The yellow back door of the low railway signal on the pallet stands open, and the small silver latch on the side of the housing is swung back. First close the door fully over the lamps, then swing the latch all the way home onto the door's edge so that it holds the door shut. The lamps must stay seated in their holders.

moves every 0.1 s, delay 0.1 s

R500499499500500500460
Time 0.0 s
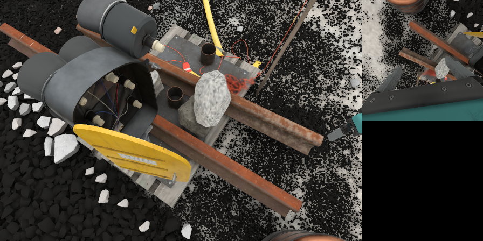C569 R622677303500600500402500480110

R491503495502500500460
R476509490505499500460
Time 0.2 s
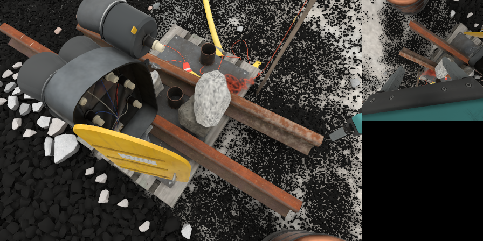C569 R622677303500600500402500480085

R459516484509498499460
R446522480512498499468
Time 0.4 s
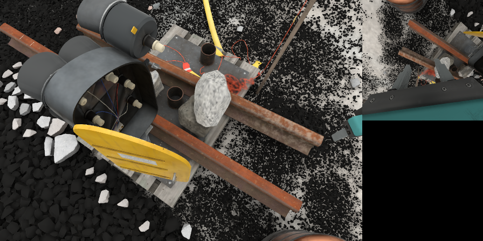C569 R618678301500600503402501480049

R438526478514498499500
R435527476515497500500
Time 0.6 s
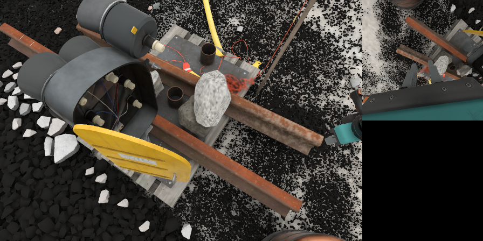C569 R610682298501600509402503479028

R433527476516497501500
R433527476516497501500
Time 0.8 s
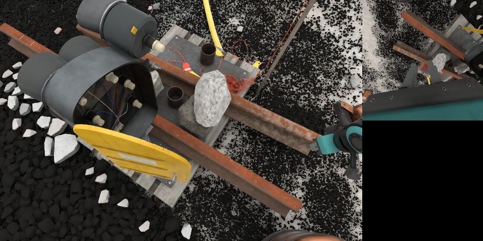C569 R600686295502599517403506478028

R432527476515496501500
R432528475515496501500
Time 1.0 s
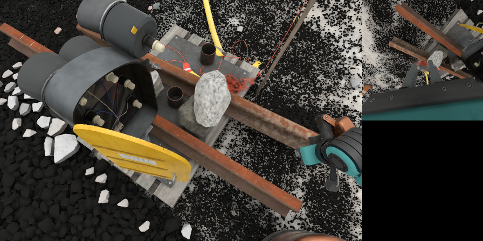C569 R589691292502597525403508477028

R432528475515496501500
R432528476515496502500
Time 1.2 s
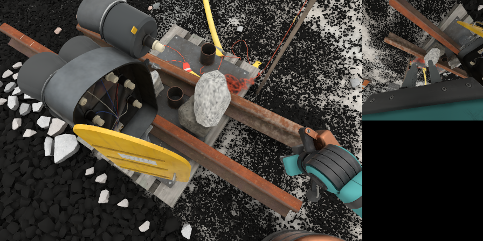C569 R579695288501594533403510476028

R432527476515495502500
R432527477514495503500
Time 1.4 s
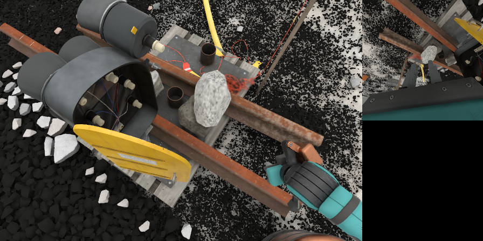C569 R568700284500591540404511475028

R431527477514495503500
R431528477514495503500
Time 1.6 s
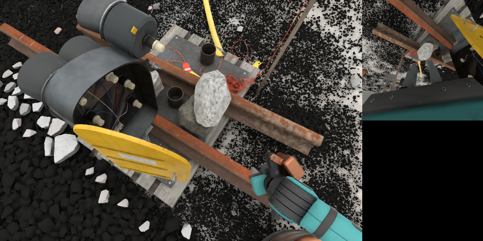C569 R558704281498588547404512473028

R430528478514494502500
R430528479514494503500
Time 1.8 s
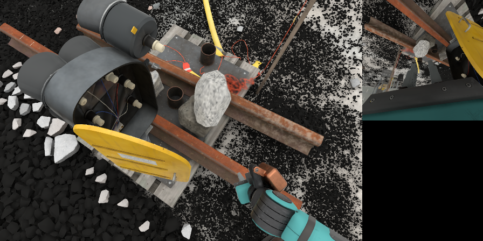C569 R550707279497585552405513472028

R430528481514493503500
R430528484513493503500
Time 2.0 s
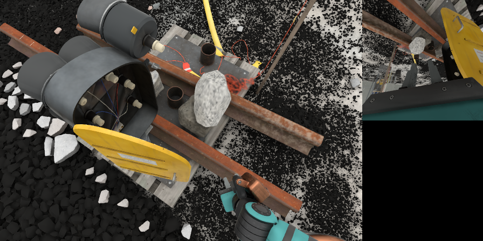C569 R536713275494580560406515470028

R429528487513493503500
R428528490513493503500
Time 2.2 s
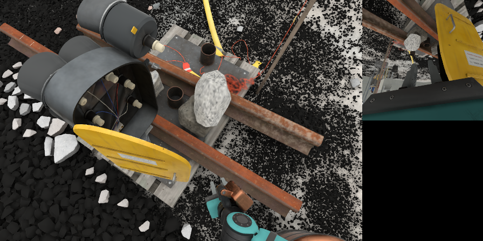C569 R525717272490575565407516468028

R427528496513492504500
R428528502513492504500
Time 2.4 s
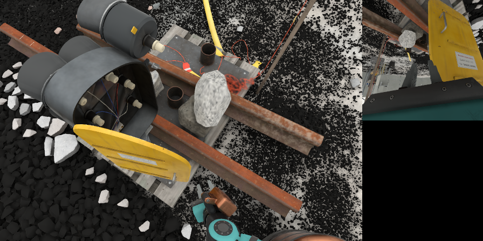C569 R514722271487570570408517466028

R433525509511492504500
R441522516509492503500
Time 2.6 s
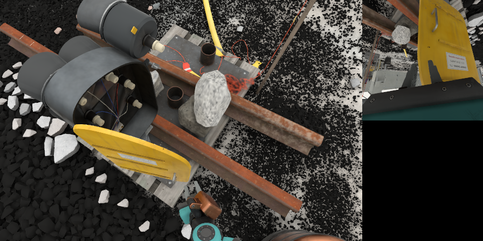C569 R505725271484567573409518464028

R457516516506494502500
hold
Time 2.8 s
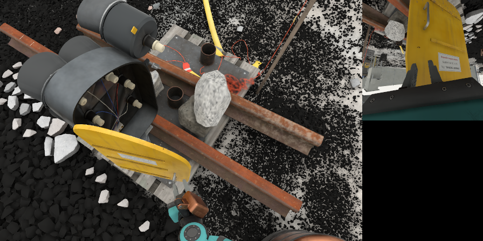C569 R493730274479562576410519460028

R490503506
hold
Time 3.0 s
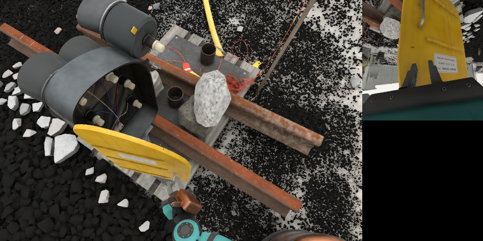C569 R489732276478560577411519459028

hold
hold
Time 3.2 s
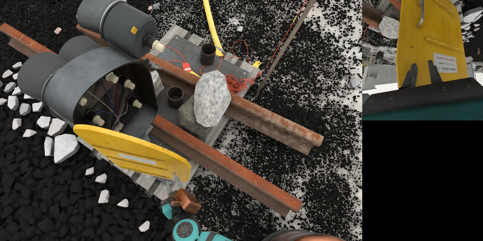C569 R489732276477560577411519459028

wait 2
R501497499
R502496499
hold
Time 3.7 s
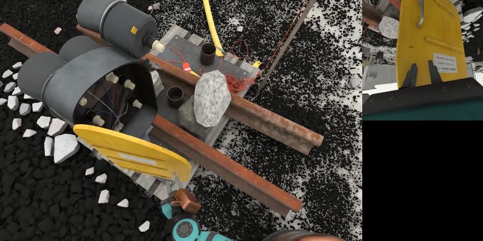C569 R489732276477560577411519459028

hold
hold
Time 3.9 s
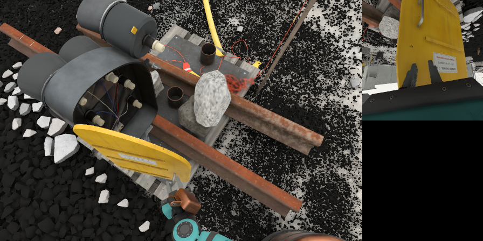C569 R489732276477560577411519459028

hold
R501497508501498500500
R502496516501497500500
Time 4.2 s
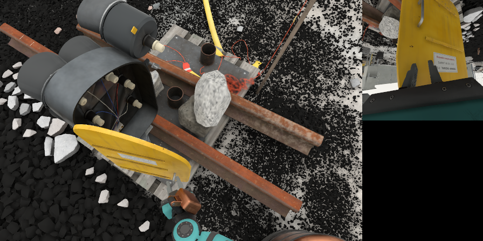C569 R489732276477560577411519459028

R504496526501495501500
R507496531501494501500
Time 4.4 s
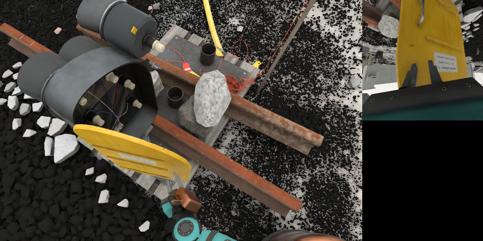C569 R489731278476560577412519457028

R510497540501492501500
R512498547501490500500
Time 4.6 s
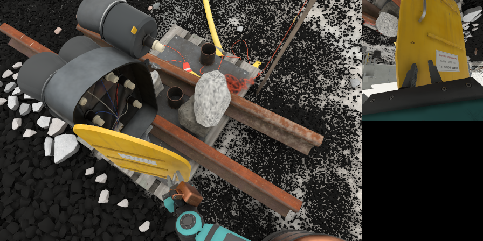C569 R490731283474559576413519455028

R513498555502489500500
R512498560502488500500
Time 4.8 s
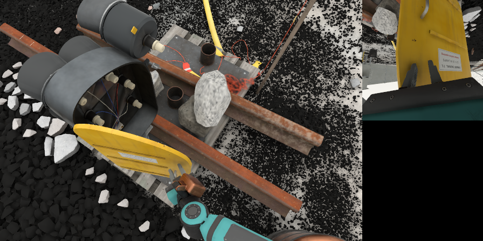C569 R491731289470559575415519451028

R509498563503487500500
R505498565503487501500
